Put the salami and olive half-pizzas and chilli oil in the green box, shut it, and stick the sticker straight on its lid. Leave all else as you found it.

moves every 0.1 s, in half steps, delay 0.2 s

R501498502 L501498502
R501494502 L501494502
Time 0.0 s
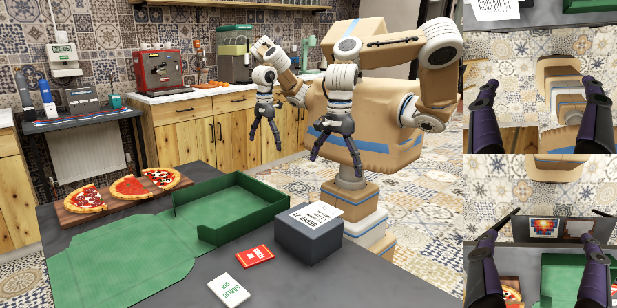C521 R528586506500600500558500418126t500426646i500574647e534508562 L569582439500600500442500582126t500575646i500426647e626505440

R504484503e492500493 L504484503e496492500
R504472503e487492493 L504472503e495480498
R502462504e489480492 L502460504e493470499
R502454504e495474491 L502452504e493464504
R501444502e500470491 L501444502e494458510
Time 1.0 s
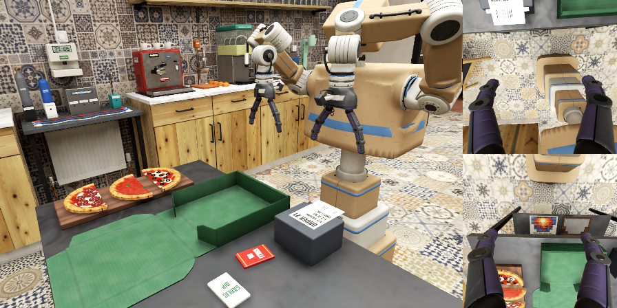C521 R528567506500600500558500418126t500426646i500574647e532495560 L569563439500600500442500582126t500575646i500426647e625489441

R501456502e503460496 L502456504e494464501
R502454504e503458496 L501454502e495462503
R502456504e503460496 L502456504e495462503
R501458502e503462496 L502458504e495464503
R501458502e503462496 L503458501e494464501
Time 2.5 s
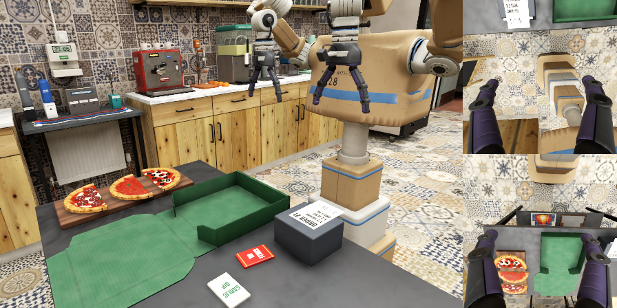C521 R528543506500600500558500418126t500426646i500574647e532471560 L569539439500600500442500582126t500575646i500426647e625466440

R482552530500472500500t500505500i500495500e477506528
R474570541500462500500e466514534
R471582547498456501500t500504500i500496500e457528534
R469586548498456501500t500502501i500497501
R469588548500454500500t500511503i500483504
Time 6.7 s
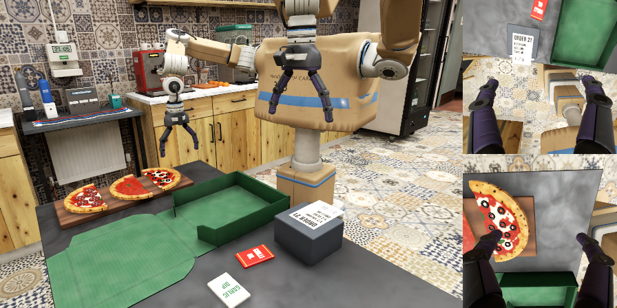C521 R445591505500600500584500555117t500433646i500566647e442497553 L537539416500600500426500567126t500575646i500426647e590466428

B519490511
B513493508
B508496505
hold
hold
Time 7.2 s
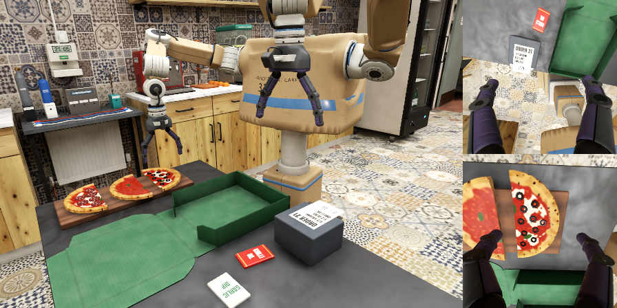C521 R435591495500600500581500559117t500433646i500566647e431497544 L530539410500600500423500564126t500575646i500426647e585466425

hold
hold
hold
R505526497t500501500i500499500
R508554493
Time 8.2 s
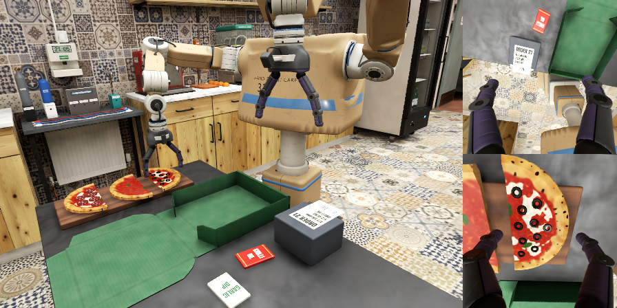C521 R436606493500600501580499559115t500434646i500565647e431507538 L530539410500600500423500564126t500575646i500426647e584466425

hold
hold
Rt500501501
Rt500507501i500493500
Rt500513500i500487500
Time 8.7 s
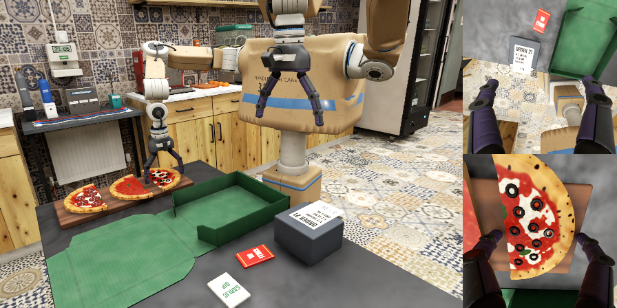C521 R436609493500600500580500559116t500433645i500566646e431508538 L530539410500600500423500564126t500575646i500426647e584466425

hold
R504500503t500512501i500498501
Rt500510501
Rt500509501
Rt500509501
Rt500509501
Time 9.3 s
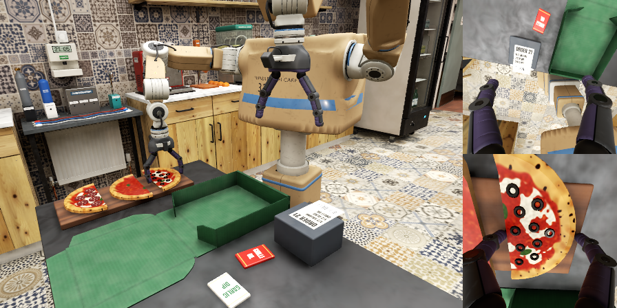C521 R436609493499600499580501559106t500441645i500564646e431508538 L530539410500600500423500564126t500575646i500426647e584466425

Rt500509501i500498501
hold
Rt500502501i500497501
Rt500500501i500491502
Rt500503501i500487502
hold
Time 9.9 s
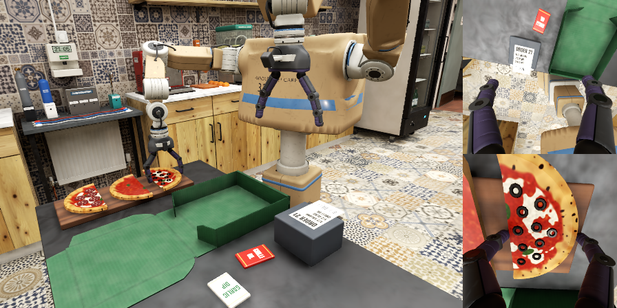C521 R436609493499600499580501560103t500444646i500564646e431508538 L530539410500600500423500564126t500575646i500426647e584466425

Ri500490501
Ri500489502
hold
R501500502
R501498502
R501496502
hold
R501494502
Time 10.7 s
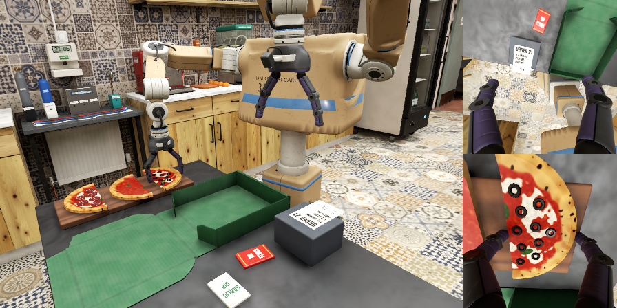C521 R436609493500600500580500560102t500443646i500562647e431508538 L530539410500600500423500564126t500575646i500426647e584466425

R501490502
R500486500
R503480501t500504501
R504460503t500505501
R506440499t500506500i500494500
R519434490t500503500i500495500e511458492
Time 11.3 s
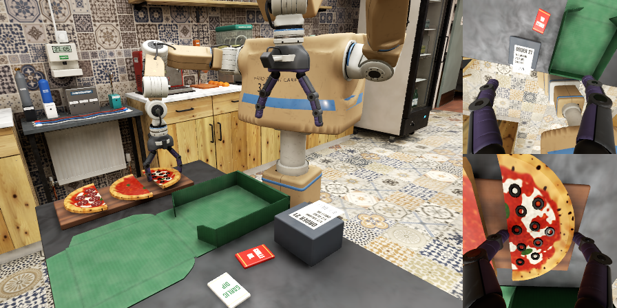C521 R436606493500600500580500560095t500445647i500556648e431505539 L530539410500600500423500564126t500575646i500426647e584466425

R537440476t500503500i500496500
R546464471t500504499i500495498
R529488482t500508499i500493498
Rt500508499i500492498
Rt500508500i500496500
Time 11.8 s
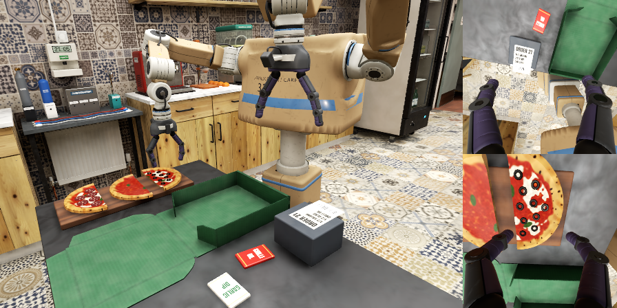C521 R443592488500600500580500560079t500452646i500547647e434498535 L530539410500600500423500564126t500575646i500426647e584466425

Ri500495500
Rt500498500i500494500
Rt500501500i500489499
R500502504t500496500i500495500
R495508507t500487501i500513502
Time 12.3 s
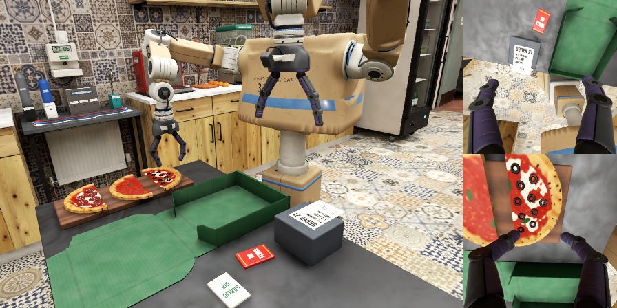C521 R443593488500600500580500559063t500459646i500539646e434498535 L530539410500600500423500564126t500575646i500426647e584466425

R492510511t500474500i500529501
R491512512500498500500t500480500i500530500
R491512512t500486499
R491514512t500493499
R491512512
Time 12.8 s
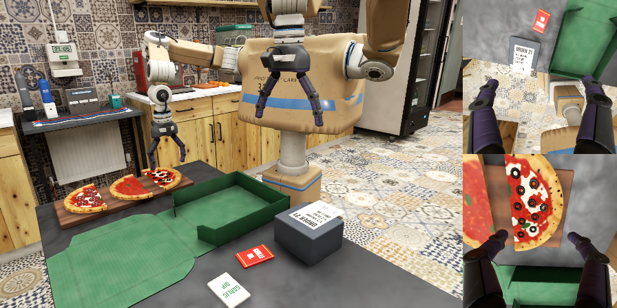C521 R441596490500600500580500560108t500437647i500561648e433500537 L530539410500600500423500564126t500575646i500426647e584466425

R491512512
R491512512500498500500t500501500
R492514511
R491510509
R493508508
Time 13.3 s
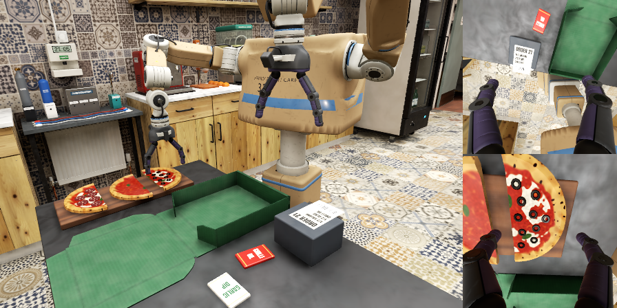C521 R438600493501600500579499561118t500432646i500566647e431503539 L530539410500600500423500564126t500575646i500426647e584466425

R498518505
R501532502
R503532501
R503524501
R503512501
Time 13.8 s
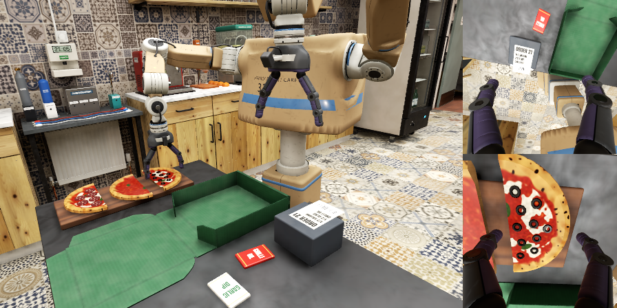C521 R436607494501600501579499561117t500433646i500566647e431507539 L530539410500600500423500564126t500575646i500426647e584466425

hold
hold
hold
Rt500509501i500492500
R501498502t500513500i500488500
Ri500488500
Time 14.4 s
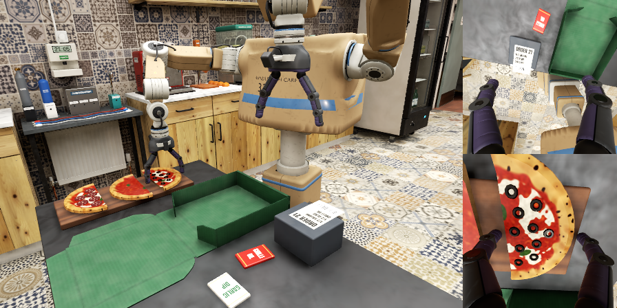C521 R436609494500600500579500561118t500432646i500567647e431508539 L530539410500600500423500564126t500575646i500426647e584466425

Rt500510500i500488500
Rt500508501i500499501
Rt500504501i500497501
Rt500499502i500492502
Rt500502502i500485502
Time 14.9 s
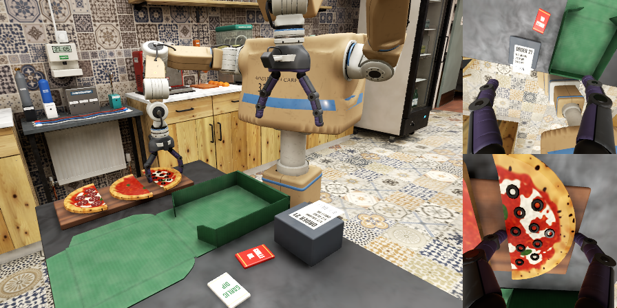C521 R436609494500600499579501561103t500442645i500561646e431508539 L530539410500600500423500564126t500575646i500426647e584466425

hold
Rt500504501i500486501
hold
R500500500
R500498500
hold
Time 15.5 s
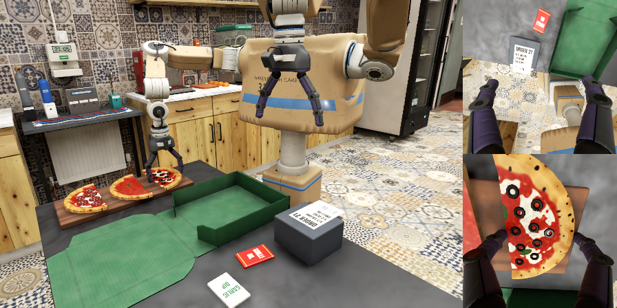C521 R437608494500600500579500561102t500441647i500559647e431508539 L530539410500600500423500564126t500575646i500426647e584466425

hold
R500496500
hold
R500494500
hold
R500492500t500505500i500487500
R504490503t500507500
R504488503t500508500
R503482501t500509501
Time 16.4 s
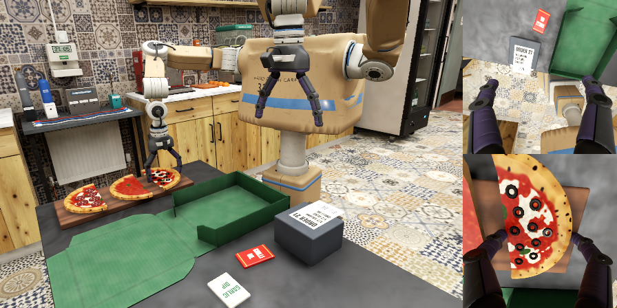C521 R436608494500600500579500561097t500441647i500554647e431507539 L530539410500600500423500564126t500575646i500426647e584466425

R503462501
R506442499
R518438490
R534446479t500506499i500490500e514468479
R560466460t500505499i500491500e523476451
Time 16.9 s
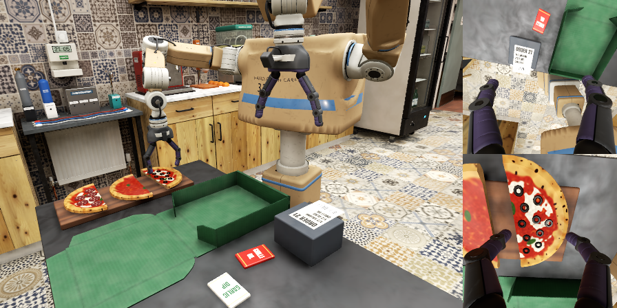C521 R438597493500600500579500561081t500449647i500546647e431501540 L530539410500600500423500564126t500575646i500426647e584466425

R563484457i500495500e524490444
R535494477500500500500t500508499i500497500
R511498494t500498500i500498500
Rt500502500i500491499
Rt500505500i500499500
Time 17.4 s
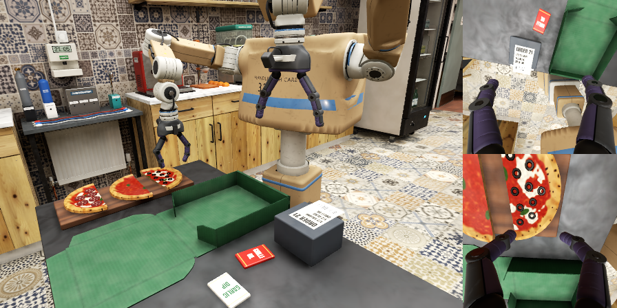C521 R448593485500600500579500561066t500457646i500539647e435498532 L530539409500600500423500564126t500575646i500426647e584466425

Rt500506499i500496499
Rt500502499i500507500
R500500504t500486500i500518500
R494504510498498501500t500474500i500530500
R491508512t500478501i500527500
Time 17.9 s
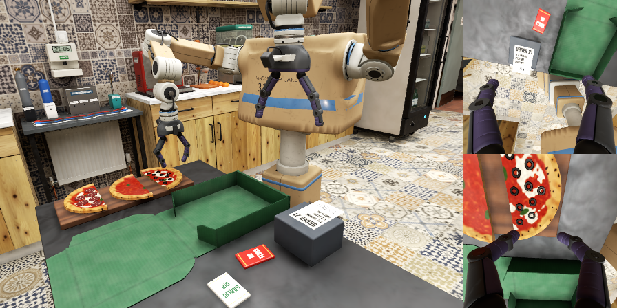C521 R448593486500600500579500561066t500457646i500540647e435498532 L530539410500600500423500564126t500575646i500426647e584466425

R489508513499498503500t500487500
R487508514499498503500t500493500
R490508515499496503500i500502500
R491508514
R491508512498498501500t500501500
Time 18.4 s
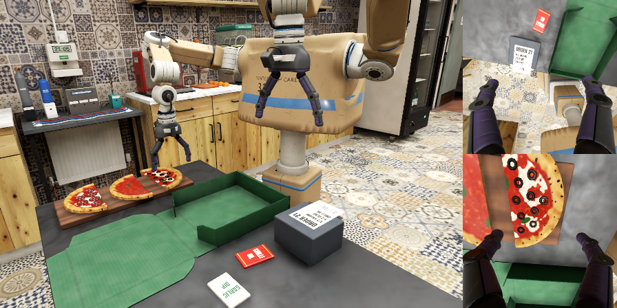C521 R444596489499600499578502563118t500432646i500566647e433500536 L530539410500600500423500564126t500575646i500426647e584466425

R489510513498498501500
R489510513499498503500
R489508513499498503500
R491508512
R491508512498496501500
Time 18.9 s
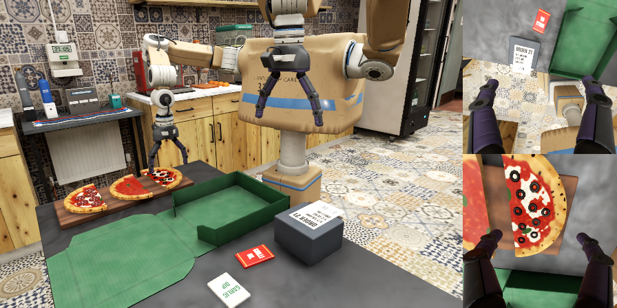C521 R440599492497600498576503565117t500433646i500567647e432502539 L530539410500600500423500564126t500575646i500426647e584466425

R489508513
R491506512499498503500
R494506510
R497516506
R499532503
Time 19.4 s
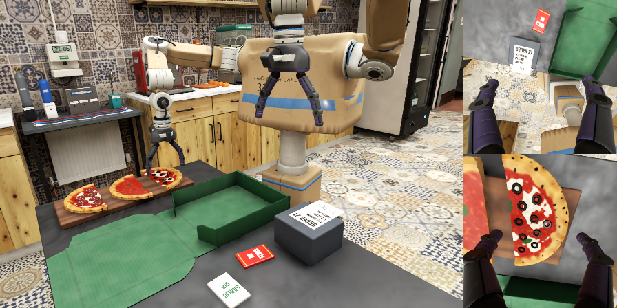C521 R437602495496600497575505566117t500433646i500567647e430503542 L530539410500600500423500564126t500575646i500426647e584466425

R503534501500498500500
R503524501
R504512503
hold
hold
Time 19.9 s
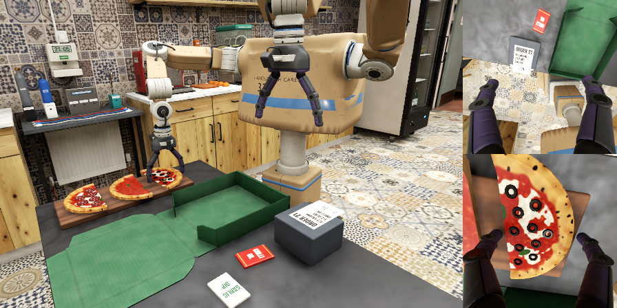C521 R437610495496600497574505567118t500433646i500567647e430508541 L530539410500600500423500564126t500575646i500426647e584466425

hold
R505498502t500505500i500492500
R507498505i500490500
R508498507i500496500
R507498505t500503500i500503500
R506498503t500502501i500496501
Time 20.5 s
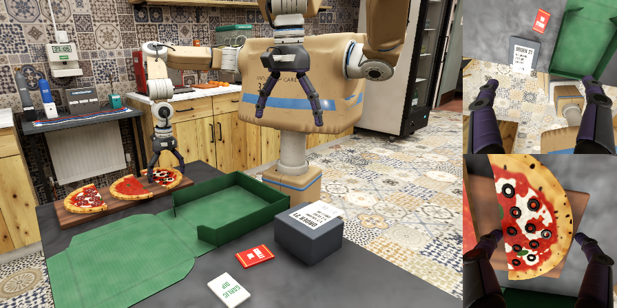C521 R438610496496600497574505567110t500435646i500561647e430508541 L530539410500600500423500564126t500575646i500426647e584466425

Rt500506502i500488502
hold
Rt500507501
Rt500507501
Ri500492500
